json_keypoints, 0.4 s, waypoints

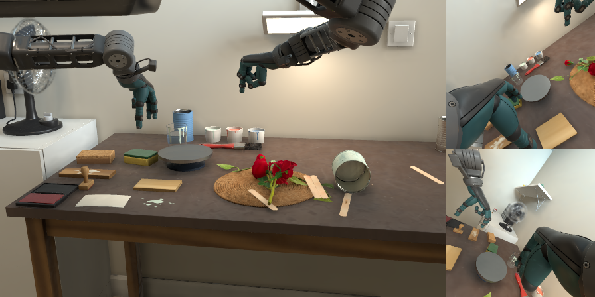R 568 -227 256, 20 40 -89, 39 80 45, 0, tips 21 44 80, 18 47 124, 6 43 75, -10 40 66. L 447 23 194, 1 -1 -100, -100 2 -1, 87, tips 15 4 125, 24 -97 125, 7 -98 125, -10 -40 66. Base. Camera -791 -404 502, 94 17 -29, 17 -99 -2
{"right": {"points": [544.1, -275.0, 362.9, 564.4, -234.6, 251.3, 572.2, -218.6, 260.3], "thumb": [21.3, 43.8, 80.3], "index": [17.6, 47.4, 124.4], "middle": [5.9, 43.2, 74.8], "ring": [-9.7, 40.1, 65.8]}, "left": {"points": [446.2, 23.8, 314.2, 394.0, 24.0, 193.6, 501.0, 22.3, 194.8], "thumb": [15.1, 4.3, 124.5], "index": [23.9, -97.4, 125.1], "middle": [6.5, -98.0, 125.0], "ring": [-10.2, -40.1, 66.3]}, "base": [0.0, 0.0, 0.000]}

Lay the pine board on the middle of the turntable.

{"right": {"points": [544.0, -275.1, 323.7, 564.4, -234.7, 212.1, 572.2, -218.6, 221.1], "thumb": [21.3, 43.9, 80.0], "index": [16.9, 48.2, 124.3], "middle": [5.9, 43.2, 74.7], "ring": [-9.7, 40.1, 65.7]}, "left": {"points": [446.1, 23.8, 275.2, 393.8, 23.9, 154.6, 501.0, 22.1, 155.8], "thumb": [15.3, 4.7, 124.5], "index": [23.8, -97.6, 125.1], "middle": [6.8, -97.8, 124.8], "ring": [-10.2, -40.1, 65.6]}, "base": [0.0, 0.1, 0.000]}
